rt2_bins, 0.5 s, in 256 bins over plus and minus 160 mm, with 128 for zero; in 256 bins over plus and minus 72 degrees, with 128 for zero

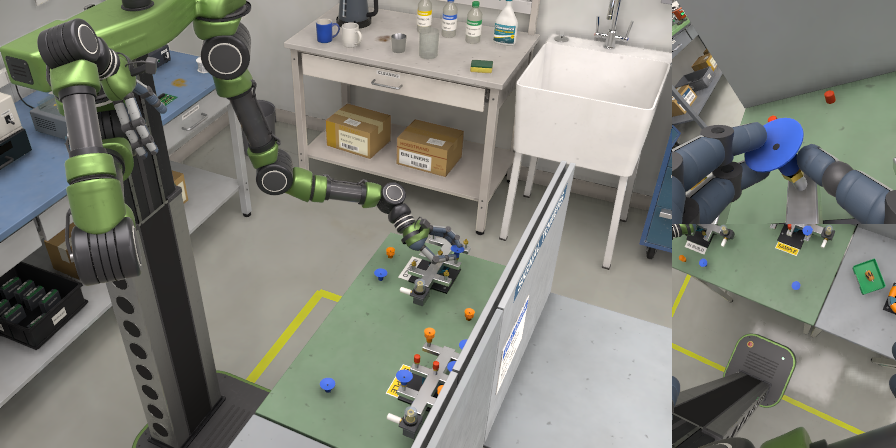R 234 -231 1605, 32 22 -92, 47 -88 -5, 126, tips 0 -75 146, 12 74 147, -12 74 147. L 642 412 966, 92 19 -35, 3 -91 -42, 17, tips 0 17 143, 12 -19 146, -12 -15 148. Base. Camera 1125 -1133 2285, -39 70 -61, 88 47 -3

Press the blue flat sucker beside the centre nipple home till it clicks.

0 128 128 128 128 128 128 0 128 128 128 128 128 128 128 128 128 128 128 128 128 128 128 149 128 136 129 128 122 128 128 120 128 128 128 128
